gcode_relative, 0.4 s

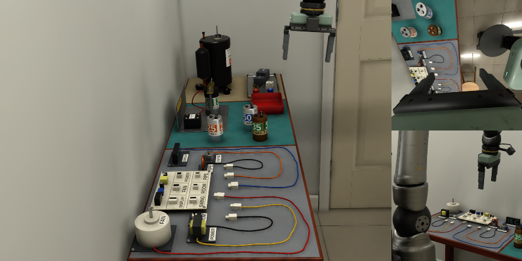R 430 -63 310, 12 10 -99, -99 -1 -12, 110. Camera 590 1291 700, 12 -91 -41, -99 -9 -8

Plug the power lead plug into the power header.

G91 G1 X69.1 Y35.2 Z-45.8 A-6.1 B-4.4 C21.3 S110.0
